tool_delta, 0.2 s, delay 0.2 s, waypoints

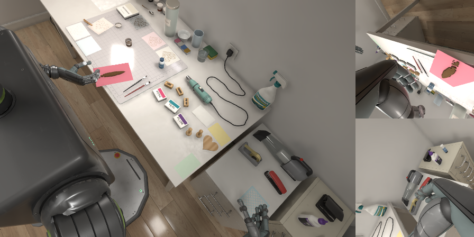R 393 792 15, 4 20 98, 89 43 -13, 114, tips 18 -13 147, 25 124 148, 5 125 149, -15 125 145, -33 123 122. L -348 847 671, 63 6 78, -65 -50 57, 40, tips 18 -27 148, 25 -85 149, 5 -85 149, -15 -85 145, -33 -88 130. Camera 1752, 11 90 43, 99 -12 0

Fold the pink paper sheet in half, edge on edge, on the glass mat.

R500500501 L531477480523480552499t500500500i500501500r500500500l500500500
